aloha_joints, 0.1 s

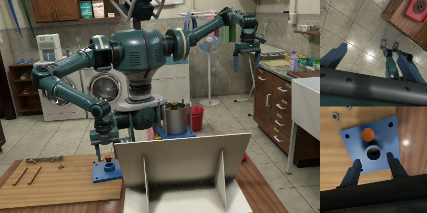R joints 76 62 -101 102 -102 68 56, 423 -313 898, 0 1 -100, 21 98 1, 56. L joints -18 116 21 105 114 -85 23, 395 406 1168, 0 0 -100, 0 -100 0, 110. Torso joints 490. Base. Camera 1474 -508 1463, -87 37 -33, 41 91 -6
[-0.317, 2.020, 0.373, 1.832, 1.990, -1.483, 0.397, 1.00, 1.319, 1.076, -1.764, 1.785, -1.785, 1.188, 0.969, 0.51, 0.490, 0.000, 0.000, 0.000]

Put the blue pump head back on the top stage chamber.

[-0.317, 2.020, 0.372, 1.832, 1.990, -1.483, 0.398, 1.00, 1.312, 1.074, -1.766, 1.783, -1.791, 1.181, 0.975, 0.51, 0.490, 0.000, 0.000, 0.000]
